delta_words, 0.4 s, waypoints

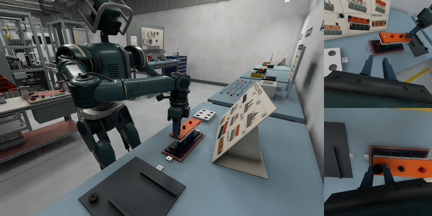R 62 325 530, 0 100 0, 36 0 93, 26. L 131 306 801, 22 60 -77, -89 -19 -40, 28. Base. Camera 428, 0 38 92, 100 -1 0

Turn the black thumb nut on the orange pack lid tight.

R left 1 cw 51 close 12 L right 0 B500500500
